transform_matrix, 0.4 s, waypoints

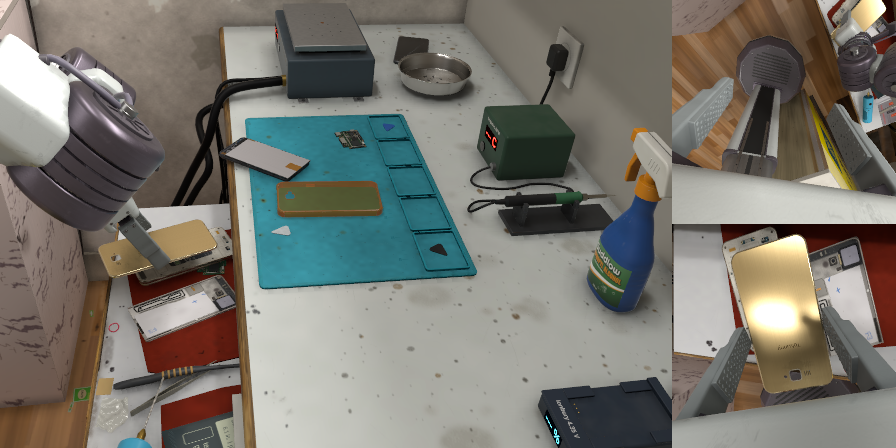R 421 -227 65, 39 -19 -90, -42 -91 1, 77. L 308 -31 447, 0 0 -100, 0 -100 0, 104. Camera -53 -856 676, 66 45 -60, 59 -81 5
right matrix: 0.818 -0.425 0.388 0.421 -0.378 -0.905 -0.195 -0.227 0.434 0.013 -0.901 0.065; gripper: 0.077
left matrix: 1.000 0.001 -0.003 0.308 0.001 -1.000 0.002 -0.031 -0.003 -0.002 -1.000 0.447; gripper: 0.104

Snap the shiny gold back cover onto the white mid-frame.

right matrix: 0.815 -0.416 0.403 0.458 -0.368 -0.909 -0.194 -0.213 0.447 0.010 -0.894 0.038; gripper: 0.073
left matrix: 1.000 0.001 -0.005 0.307 0.001 -1.000 0.003 -0.032 -0.005 -0.003 -1.000 0.447
